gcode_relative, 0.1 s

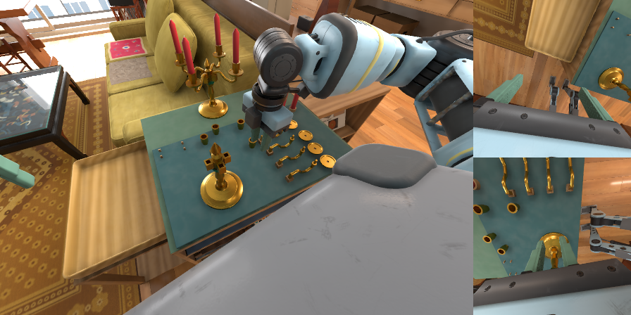R 422 -251 189, 0 4 -100, -100 -3 0, 29. L 473 225 305, 0 0 -100, 0 -100 0, 110. Base. Head -32 54. Camera 197 -39 534, 50 -31 -81, -53 -85 0

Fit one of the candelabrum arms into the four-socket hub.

T1 G91 G1 X-2.6 Y-18.6 Z-13.8 A0.4 B0.0 C-1.0 S29.0
